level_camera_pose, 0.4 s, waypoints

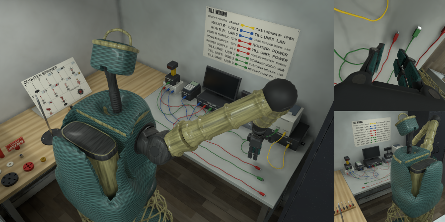R 460 1217 1034, 4 100 -2, -54 0 -84, 36. Base. Camera 1314, -2 65 76, 100 3 0
R615804509504600498446500416036 B500500500

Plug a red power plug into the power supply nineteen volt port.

R618814505504600497436500423039
